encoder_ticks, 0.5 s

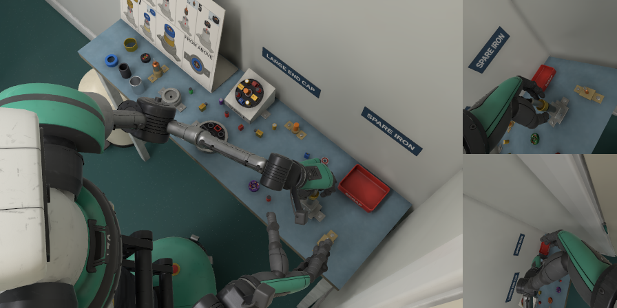R joints 17 13 -20 139 22 -82 110, 435 -10 378, 34 92 -22, 80 -40 -44, 96, tips 15 -12 123, 21 106 124, 4 106 125, -13 107 122, -28 104 102. L joints 29 25 -37 100 8 -82 49, 527 149 107, 0 1 -100, -98 -21 -1, 32, tips 14 -23 125, 24 -69 125, 6 -70 125, -10 -43 57, -22 -42 52. Torso joints 390. Base. Camera 320 -202 1166, 2 41 -91, 99 -11 -3
2241,2200,1821,3630,2304,1110,3304,96,15,-12,123,21,106,124,4,106,125,-13,107,122,-28,104,102,2373,2336,1625,3182,2142,1115,2607,32,14,-23,125,24,-69,125,6,-70,125,-10,-43,57,-22,-42,52,390,0,0,2048

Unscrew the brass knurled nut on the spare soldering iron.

2241,2200,1822,3629,2304,1110,3304,96,15,-12,123,21,106,124,4,106,125,-13,107,122,-28,104,102,2471,2461,1603,3043,2772,1323,1756,34,14,-22,125,24,-71,125,6,-70,125,-10,-40,64,-22,-40,58,390,0,0,2048
